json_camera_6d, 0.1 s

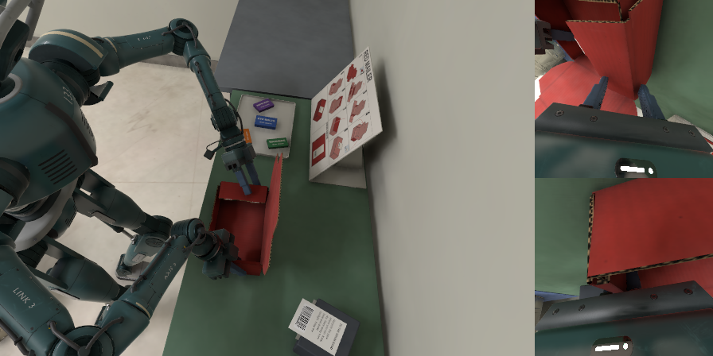R -69 240 871, 51 56 65, 8 -78 62, 9. L -45 25 963, 37 91 16, 37 -30 88, 54. Base. Camera 867, 8 -60 -79
{"right": {"position": [-0.069, 0.240, 0.871], "rotation": [-0.854, 0.268, 0.445, 0.077, -0.782, 0.619], "gripper": 0.009}, "left": {"position": [-0.045, 0.025, 0.963], "rotation": [-0.851, 0.266, 0.453, 0.372, -0.304, 0.877], "gripper": 0.054}, "base": [0.000, 0.000, 0.000]}

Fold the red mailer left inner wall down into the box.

{"right": {"position": [-0.069, 0.244, 0.875], "rotation": [-0.850, 0.274, 0.449, 0.079, -0.778, 0.624], "gripper": 0.008}, "left": {"position": [-0.046, 0.031, 0.964], "rotation": [-0.853, 0.262, 0.451, 0.374, -0.294, 0.879], "gripper": 0.054}, "base": [0.000, 0.000, 0.000]}
